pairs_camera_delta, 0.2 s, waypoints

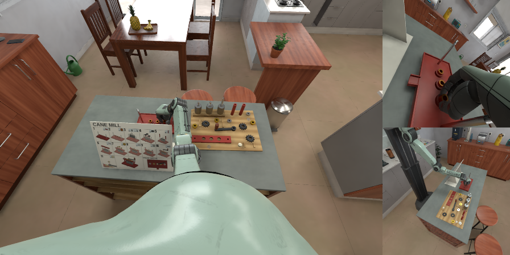R -178 -45 1069, 0 52 86, -84 -47 28, 12, tips 20 40 148, 31 73 149, 8 69 149, -14 52 67. Base. Head 11 56. Camera 910, 0 -56 -83

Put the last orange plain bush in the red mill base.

position x=+0 y=+0 z=+1 rotation rx=-0.1 ry=+0.1 rz=-0.1 grip=-12 thumb thumb_x=+1 thumb_y=+17 thumb_z=-7 index index_x=-2 index_y=-12 index_z=-4 middle middle_x=+0 middle_y=-8 middle_z=-4 ring ring_x=+0 ring_y=+0 ring_z=+0 | base forward=+0 left=+0 turn_left=+0.0
